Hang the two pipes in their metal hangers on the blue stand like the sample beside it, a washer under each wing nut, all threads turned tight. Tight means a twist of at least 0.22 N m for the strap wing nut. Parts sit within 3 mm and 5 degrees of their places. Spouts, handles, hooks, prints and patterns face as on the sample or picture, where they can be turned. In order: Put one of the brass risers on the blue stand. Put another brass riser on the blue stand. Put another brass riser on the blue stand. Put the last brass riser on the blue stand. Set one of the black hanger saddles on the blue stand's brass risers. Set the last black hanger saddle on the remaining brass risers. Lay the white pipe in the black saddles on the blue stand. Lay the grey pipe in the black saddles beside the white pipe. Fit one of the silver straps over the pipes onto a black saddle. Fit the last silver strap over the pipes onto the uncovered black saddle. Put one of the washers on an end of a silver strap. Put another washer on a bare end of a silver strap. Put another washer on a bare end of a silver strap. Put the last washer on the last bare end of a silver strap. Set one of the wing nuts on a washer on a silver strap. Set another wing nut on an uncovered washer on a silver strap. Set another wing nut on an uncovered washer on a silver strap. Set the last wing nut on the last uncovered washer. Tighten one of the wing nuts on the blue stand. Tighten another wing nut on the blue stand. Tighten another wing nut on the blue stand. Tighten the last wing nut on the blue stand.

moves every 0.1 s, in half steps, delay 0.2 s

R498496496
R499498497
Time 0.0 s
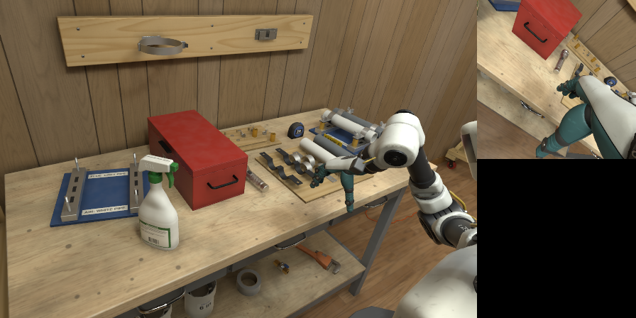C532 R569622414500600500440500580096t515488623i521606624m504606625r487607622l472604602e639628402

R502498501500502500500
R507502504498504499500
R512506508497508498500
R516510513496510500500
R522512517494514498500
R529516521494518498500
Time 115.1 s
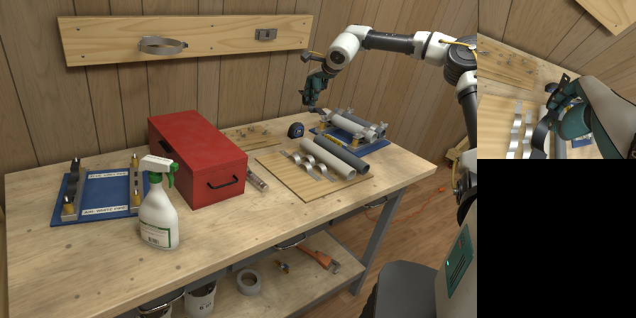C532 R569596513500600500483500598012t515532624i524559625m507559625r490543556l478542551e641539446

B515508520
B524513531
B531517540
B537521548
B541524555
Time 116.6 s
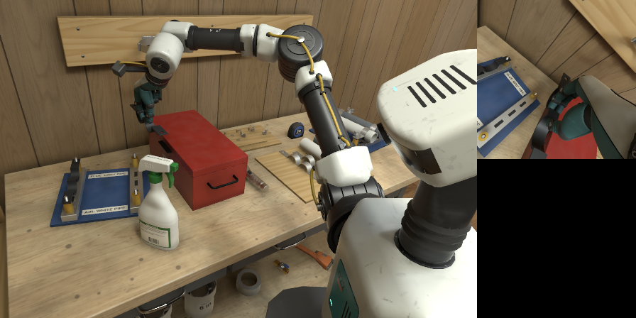C532 R438597454500600500440500580012t515532624i524559625m507559625r490543556l478542551e537539428

Rt500516495
hold
hold
hold
hold
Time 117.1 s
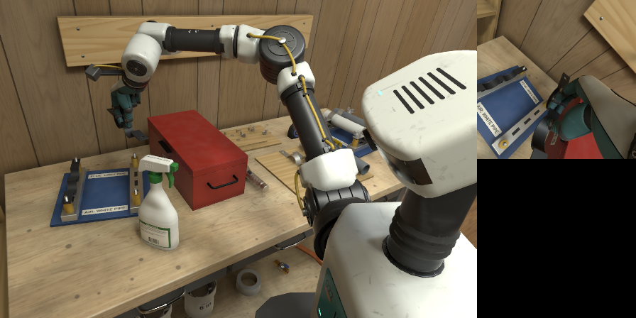C532 R430596447500600500437500578012t515532624i524559625m507559625r490543556l478542551e526540424

hold
hold
hold
hold
R503510507500510500500
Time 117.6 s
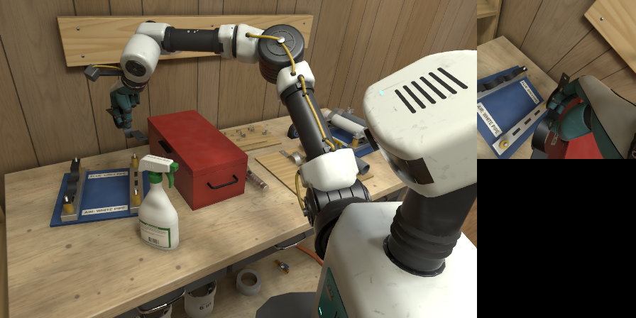C532 R429597446500600500437500577012t515532624i524559625m507559625r490543556l478542551e525539423

R500530514500520500500
R498562525500532500500
R498586532500538500500
R500610533500540500500
R500618529502536501500
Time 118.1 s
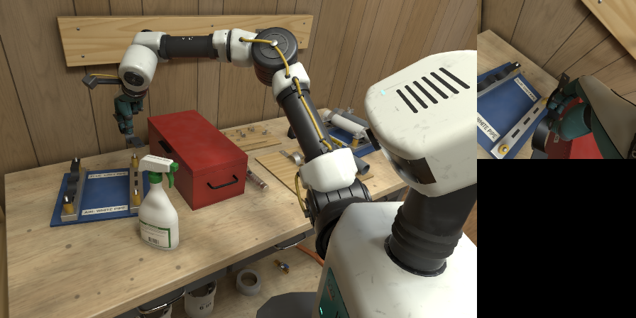C532 R429605450500600500449500586012t514532624i524559625m507559625r490543556l478542551e521541423

R503616521502526501500
R503602514502518501500
R504578505500510500500
R503550499
R502522497
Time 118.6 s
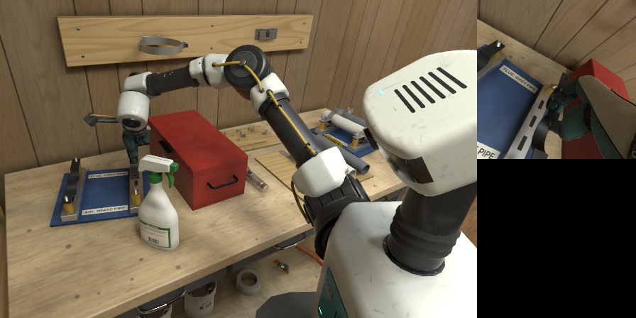C532 R429633456500600500471500596012t514532624i524559625m507559625r490543556l478542551e510550422

hold
R504496498
hold
hold
R501500498502502501500
R499508497504502500500
